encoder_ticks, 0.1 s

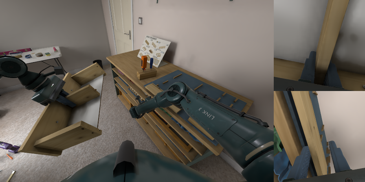R joints 76 -5 -142 60 -133 106 57, 553 -205 52, 50 -86 -10, 6 -9 99, 37. L joints 100 73 -97 113 111 -72 -48, 417 258 227, 7 -43 -90, -99 -10 -3, 14. Torso joints 466. Base. Head -5 42. Camera 113 -7 550, 74 -7 -67, -9 -100 0
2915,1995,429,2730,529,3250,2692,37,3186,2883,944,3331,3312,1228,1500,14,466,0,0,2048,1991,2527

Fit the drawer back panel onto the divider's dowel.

2886,1989,417,2675,521,3231,2682,37,3189,2886,946,3333,3315,1225,1500,0,466,0,0,2048,1989,2527
